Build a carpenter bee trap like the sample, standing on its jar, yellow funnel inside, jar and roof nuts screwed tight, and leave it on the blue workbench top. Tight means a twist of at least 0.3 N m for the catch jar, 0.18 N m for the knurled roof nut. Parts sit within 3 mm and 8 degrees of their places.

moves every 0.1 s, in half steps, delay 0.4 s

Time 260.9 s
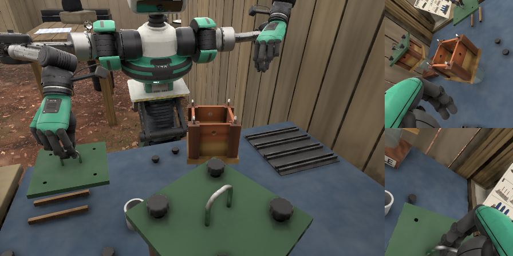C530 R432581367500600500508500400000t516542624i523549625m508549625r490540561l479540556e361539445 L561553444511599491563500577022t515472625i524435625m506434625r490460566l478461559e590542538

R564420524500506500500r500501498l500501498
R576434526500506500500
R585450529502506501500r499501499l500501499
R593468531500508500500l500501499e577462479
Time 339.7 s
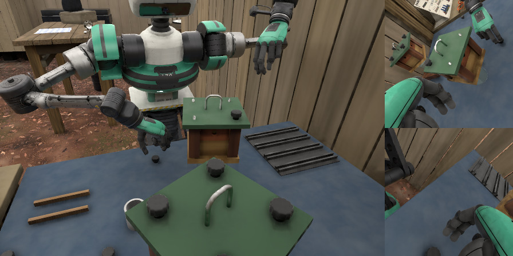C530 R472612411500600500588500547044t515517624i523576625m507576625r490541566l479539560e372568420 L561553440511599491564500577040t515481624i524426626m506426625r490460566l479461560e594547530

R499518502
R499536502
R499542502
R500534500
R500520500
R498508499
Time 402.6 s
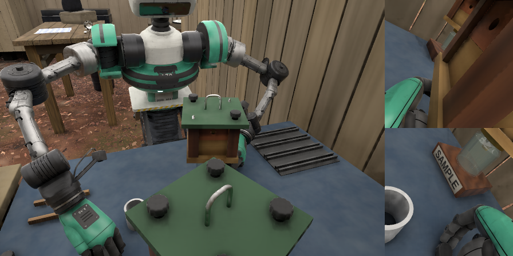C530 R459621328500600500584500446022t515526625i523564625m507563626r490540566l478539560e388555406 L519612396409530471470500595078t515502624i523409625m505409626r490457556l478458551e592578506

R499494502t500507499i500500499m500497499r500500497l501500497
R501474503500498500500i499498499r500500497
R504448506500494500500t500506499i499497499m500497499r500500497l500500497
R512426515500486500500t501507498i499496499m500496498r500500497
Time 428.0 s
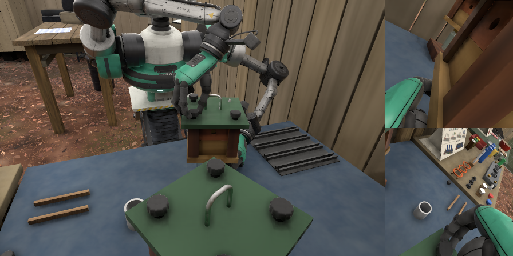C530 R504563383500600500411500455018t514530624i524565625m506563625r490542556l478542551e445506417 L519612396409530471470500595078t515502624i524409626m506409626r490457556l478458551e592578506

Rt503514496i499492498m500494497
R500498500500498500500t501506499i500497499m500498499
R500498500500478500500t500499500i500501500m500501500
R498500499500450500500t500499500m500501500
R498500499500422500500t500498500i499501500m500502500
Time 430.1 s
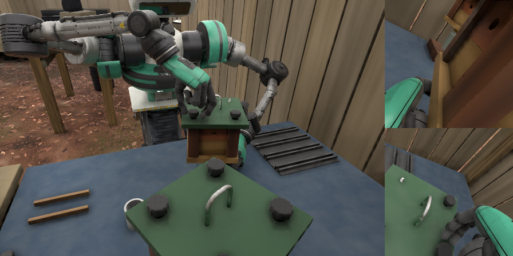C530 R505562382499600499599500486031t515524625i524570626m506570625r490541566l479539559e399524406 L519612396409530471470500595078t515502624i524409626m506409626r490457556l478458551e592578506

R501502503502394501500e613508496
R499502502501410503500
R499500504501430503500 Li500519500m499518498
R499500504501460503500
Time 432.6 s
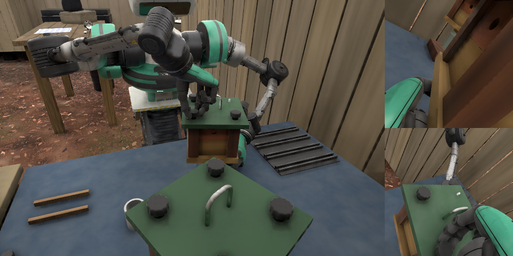C530 R505563382499600500580501560018t514529625i524563626m506562625r490540563l479540556e418534400 L519612396409530471470500595078t515502624i524409626m505409626r490457556l478458551e592578506

R501498503500604500500r500501497l500501498
R501498503500604500500
R501500503500606500500e538430525
R501500504500608500500t506519494i497489496r500501498l500501499
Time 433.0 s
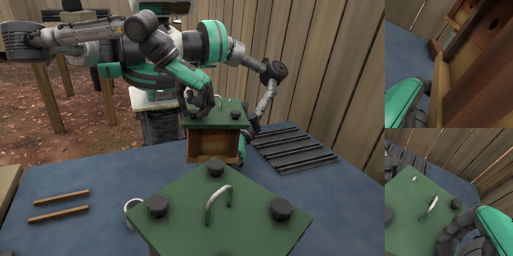C530 R504563382500600500599500485018t513529624i525562626m506561625r490540560l479540554e401527404 L519612396409530471470500595078t515502624i524409626m505409626r490457556l478458551e592578506

R499500504499608502500
R499500502499608502500e594448523
R501500503501610503500r499501499
R501500503501610503500
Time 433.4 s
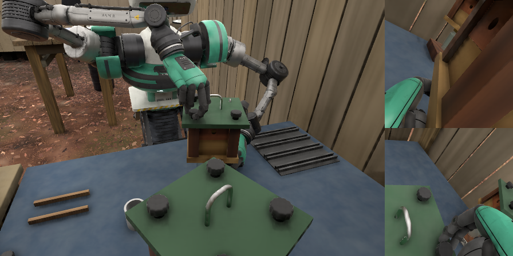C530 R504563382501600501560500420018t513529624i525562626m506561625r490541557l479541552e402513410 L519612396409530471470500595078t515502624i524409626m505409626r490457556l478458551e592579506

R501500503501608504500e607490521
R501500503501608504500
R503500505501606503500
R501500504502590501500
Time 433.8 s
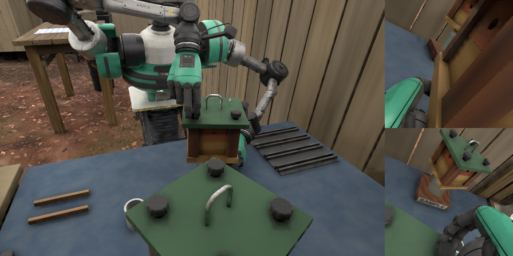C530 R504563383501600500485500401018t514529624i524563626m506561625r490542556l478541551e419503414 L519612396409530471470500595078t515502624i524409626m505409626r490457556l478458551e592578506

R501500503502570501500
R501500503501540503500
Lt503464498i498519499m500518498
R501500503502502501500
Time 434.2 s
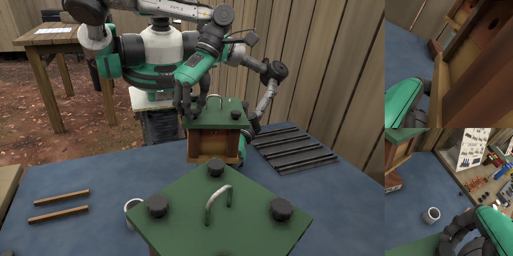C530 R504563383501600499420500440018t514529624i524563626m506561625r490542556l478541551e440504417 L519612396409530471470500595078t515502624i524409626m505409626r490457556l478458551e592578506

hold
Rt503515496i498490497m500494497
Rt501506499i499496499m500498499
Rt500499500i500501500m500501500
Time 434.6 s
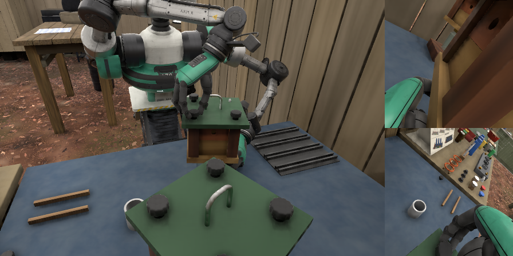C530 R504563383500600499408499461018t515529624i524563626m506561625r490542556l478541551e447507417 L519612396409530471470500595078t515502624i524409626m506409626r490457556l478458551e592578506

R499500502500480500500t500499500i500501500m500501500
R500500500500452500500t500498500i500501500m500502500
R498500499501424498500t500498500i500501500m500502500
R498498499501404498500t500495500i500505499m500506500r500500501l500500501e423476491
R500498500498396499500t500497500i500505499m500507500r500500503
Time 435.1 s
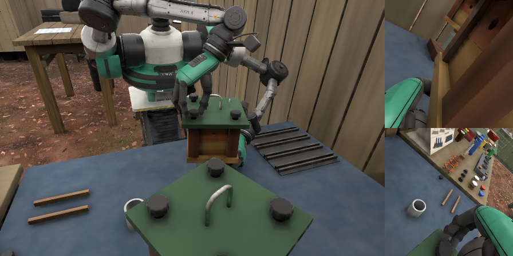C530 R504563383500600500409499459021t515528625i524565626m506563625r490542556l478541551e447507417 L519612396409530471470500595078t515502624i524409626m506409626r490457556l478458551e592578506

R500498500498394499500m500505500r500499503l501498505
R500498500500394500500i500501500m501502500r500498507l500499503e399512481
R499498497500394500500i500499500m501500500r500500504l501497504
R501498498501392498500r500500504l501498503e403538482
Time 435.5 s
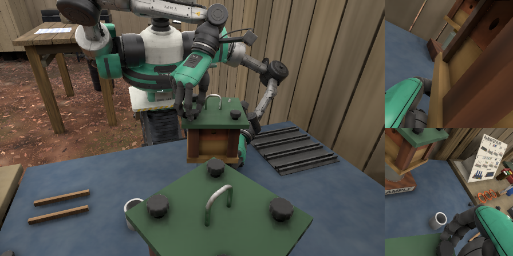C530 R504563383500600500447500415028t515524625i524569626m506567625r490542557l478541552e435504416 L519612396409530471470500595078t515502624i524409625m506409626r490457556l478458551e592579506

R501500498501392498500r500500502l501499503
R499500497501394498500r500500502
R499500497501394498500r500500502e449560481
R499500496501396498500l500501501
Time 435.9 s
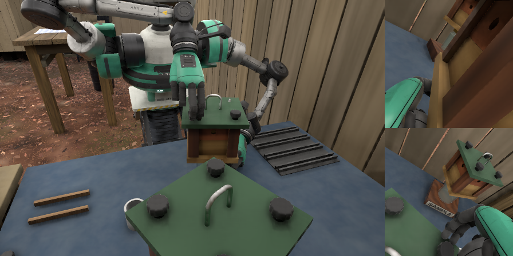C530 R504563383499600500524500403032t515524625i524571625m507570625r490541563l478539556e415506412 L519612396409530471470500595078t515502624i524409625m506409626r490457556l478458551e592578506

R499500496501398498500r500499501
R499502497503396499500
R501502498503394499500e541552474
R501500498503394499500
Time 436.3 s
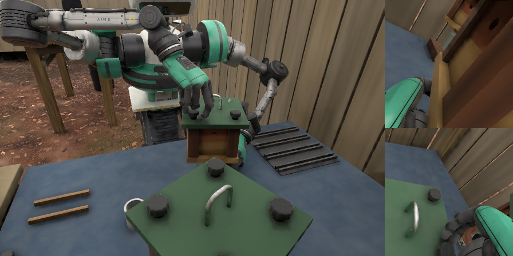C530 R505563383499600499586501449032t515524625i524570625m507570625r490541565l479538559e400517408 L519612396409530471470500595078t515502624i524409625m506409626r490457556l478458551e592578506

R500500500502392501500
R499502502502392501500e599520487
R501502504502394501500
R501500504502408501500
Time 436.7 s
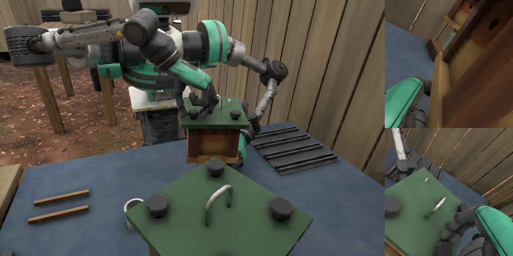C530 R505563382500600499597500523032t515524625i524570625m507570625r490540566l479539559e403530403 L519612396409530471470500595078t515502624i524409625m506409626r490457556l478458551e592578506

R499500502501428503500
R499500502501456503500
Lt502464499
R497500501
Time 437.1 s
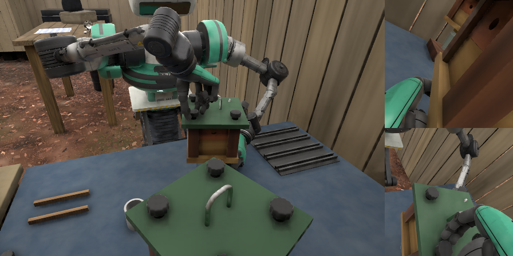C530 R505563382501600500553500585032t515524625i524570625m507570625r490540566l479539559e422534400 L519612396409530471470500595078t515502624i524409625m506409626r490457556l478458551e592578506

R497500501499500502500
Rt500502500i500498500m500498500
Rt500506500i500495500m500495500
hold
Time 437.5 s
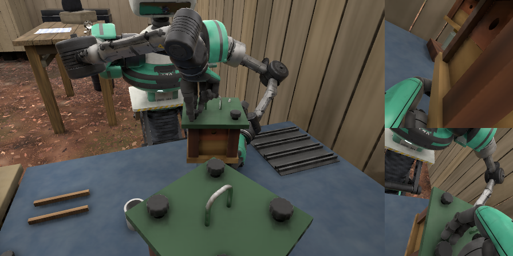C530 R505563383501600501529499596032t515524625i524570625m507570625r490540566l479539559e434535401 L519612396409530471470500595078t515502624i524409625m506409626r490457556l478458551e592578506

Rt500505500i500495500m500495500
Rt501500500i500495500m500495500
Ri500499500m500495500
R500500500500502500500t501504499i499498500m500499500
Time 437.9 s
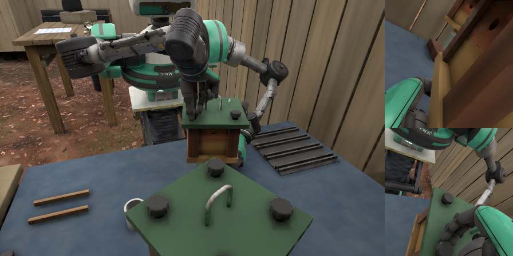C530 R504563383500600500529500596025t515527625i524567625m507567625r490540566l479539559e434535401 L519612396409530471470500595078t515502624i524409625m506409626r490457556l478458551e592578506

R500500500500520500500t501512497i499496499m499498499r500500498l500500499e476494496
R501500498500544500500t501516496i499494498m499496498r500500497l501500497
R499500497500572500500i499494498r500500497
R498498499500594500500i499493498m500495498r500500497l501501497e398496495
R498498499501604498500t502515496i498492498m500494497r500500497
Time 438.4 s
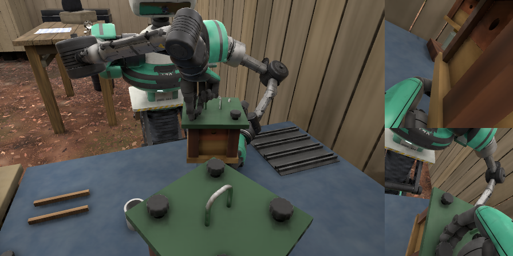C530 R505563383500600500530500596022t515527625i524564626m507563626r490540566l479539559e434535401 L519612396409530471470500595078t515502624i524409625m506409626r490457556l478458551e592578506

R500498500501608498500t502516495i498491497m500493497r500500497l500500498
R500498500501608498500t503518495i498490497r500500497l500500498e413466521
R499498502498608499500m500493497l500500498
R499498502500606500500r500501497l500501498
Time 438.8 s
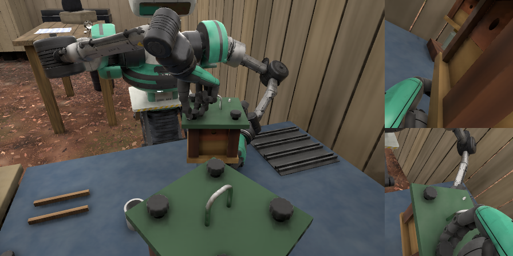C530 R505563382499600500571501570019t514529624i524564626m506563625r490540563l479540556e419534400 L519612396409530471470500595078t515502624i524409625m506409626r490457556l478458551e592578506

R501498503501604498500l500501498e480438529
R501498503501602498500
R501498503500602500500
R499498502500604500500r500501499l500501499e552436522
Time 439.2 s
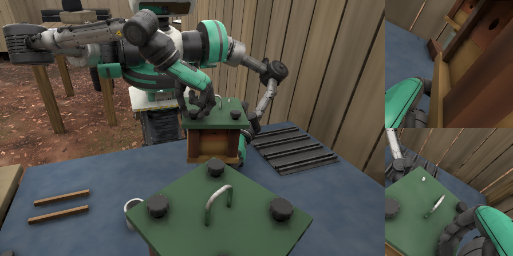C530 R504563382499600500600501499019t514529624i524563625m506563625r490540559l479540553e401527404 L519612396409530471470500595078t515502624i523409625m505409626r490457556l478458551e592578506

R499498502499608502500
R499498502499608502500e590446522
R501498503499608502500r499502499
R499498502499610502500e605472520
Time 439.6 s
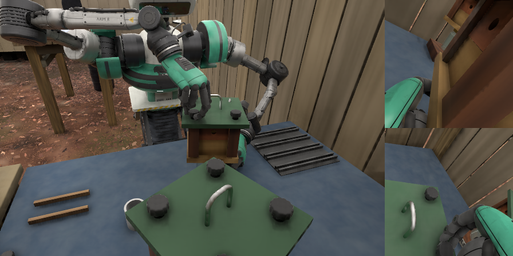C530 R504563383500600501572500430019t513529624i524563625m506563625r490541557l478541552e401515409 L519612396409530471470500595078t515502624i523409625m505409626r490457556l478458551e592578506

R499498502501610503500
R499500502501610503500e606500519
R501500503501608503500
R501498504501596503500
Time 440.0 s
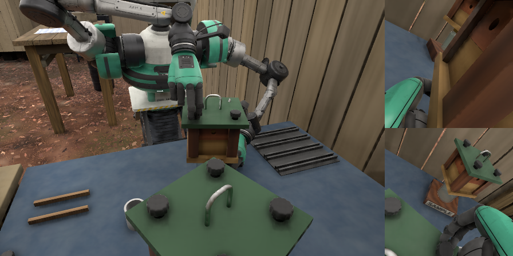C530 R504563383501600500502500400019t513529624i524564625m506563625r490542556l478542551e417504413 L519612396409530471470500595078t515502624i523409625m505409626r490457556l478458551e592579506

R501500504501576503500
R499500502501548503500
R499498502502522501500
Re507498504
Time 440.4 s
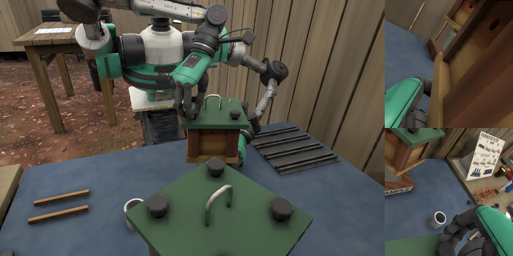C530 R504563383501600499429500429019t514529624i524564625m506563625r489543556l478542551e438503417 L519612396409530471470500595078t515502624i523409625m506409626r490457556l478458551e592578506

hold
hold
Rt503517495
Rt502508498i499496499m500497499
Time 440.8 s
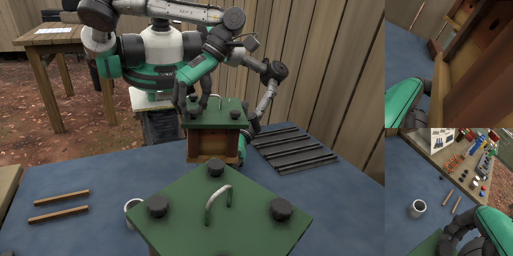C530 R504563383500600499408500461019t514529624i524564625m506563625r489543556l478542551e446507417 L519612396409530471470500595078t515502624i524409625m506409626r490457556l478458551e592578506

R499500502500496500500t500499500i500501500m500501500
R499500502500476500500
R500500500500450500500t500498500i500501500m500501500
R498498499500422500500t500498500i500502500m500502500
R498498499500404500500t500497500i500503500m500504500e422476493
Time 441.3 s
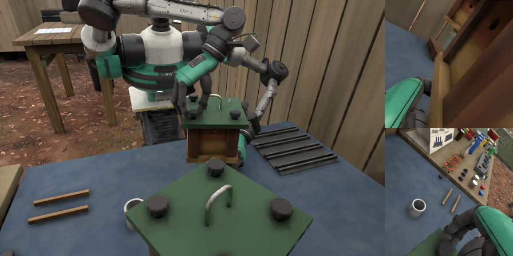C530 R504563383500600500408500461020t514529625i524564626m506563625r489543556l478542551e447507418 L519612396409530472470500595078t515502624i524409625m506409626r490457556l478458551e592578506

R500498500500396500500t500496500i500504500m500505500r500499502l500499501
R500498500498394499500t500497500r500498506l501498505e403496487
R501498498499392497500r500498504l501498504
R501498498501392498500t501500500i499500500r501497504l501498506e399526481
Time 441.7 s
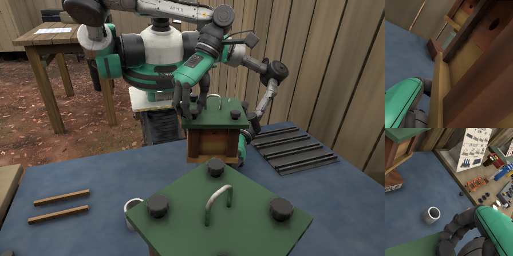C530 R504563383500600500433500426024t514526625i524567626m506565625r489543556l478542551e439504416 L519612396409530471470500595078t515502624i524409625m506409626r490457556l478458551e592578506

R501500498500394500500r501498504
R501500498501394498500l500500504
R501500498501396498500r500500502l500500502e429558480
R499500496501398498500r500500502
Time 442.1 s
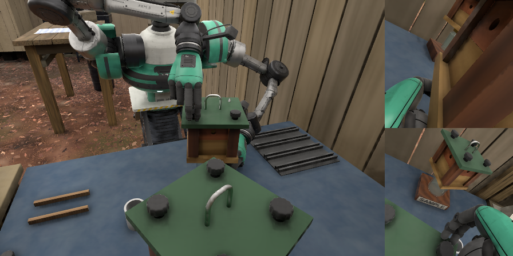C530 R504563383500600500506500400031t514523625i524570626m506570625r490541560l478540555e420503414 L519612396409530471470500595078t515502624i524409625m506409626r490457556l478458551e592578506

R501500496501398498500r500501501
R501500496501398498500r500501501e494580468
R501500496501396498500
R499502497503394499500
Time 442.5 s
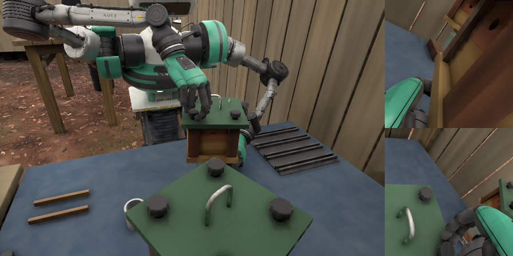C530 R504563383499600500575500433031t515524625i523570626m506570625r491539564l478539559e402513410 L519612396409530471470500595078t515502624i524409625m506409626r490457556l478458551e592578506

R500502500503394499500
R502502501502392501500e584526482
R501502503502392501500
R501500503502394501500e611502497
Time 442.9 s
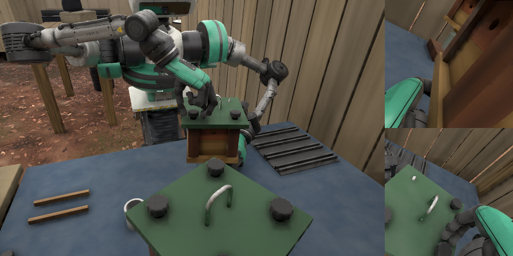C530 R504563382500600499600500504031t515524625i523570626m506570625r491540566l478539560e400528404 L519612396409530471470500595078t515502624i524409625m506409626r490457556l478458551e592578506

R501502503501408503500
R501500503501428503500
R499500504501456503500
hold
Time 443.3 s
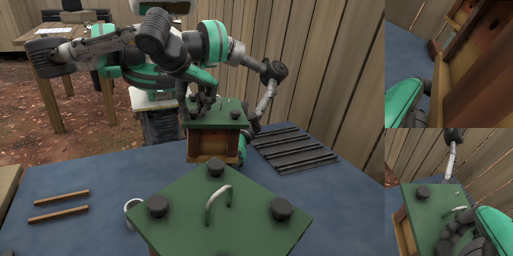C530 R504563382501600499568500573031t515524625i523570626m506570625r491540566l478539560e416535400 L519612396409530471470500595078t515502624i524409625m506409626r490457556l478458551e592578506

hold
hold
hold
hold
